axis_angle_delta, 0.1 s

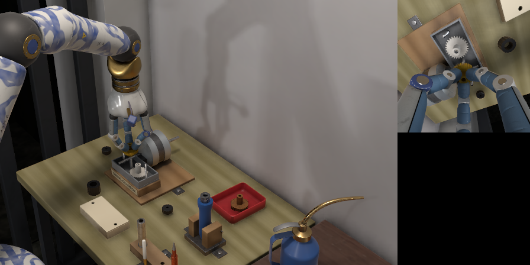R 525 234 107, -1 0 -100, -62 79 0, 9, tips 0 -12 146, 10 6 147, -11 7 146. Base. Camera -40 -891 950, 47 70 -55, 83 -56 0

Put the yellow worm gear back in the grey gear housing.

position: -0.2 -0.1 -0.6; gripper: 0.0; thumb: 0.0 0.6 -0.3; index: -0.8 -0.5 -0.4; middle: 0.8 -0.5 -0.4
base: 0.0 0.0 0.0
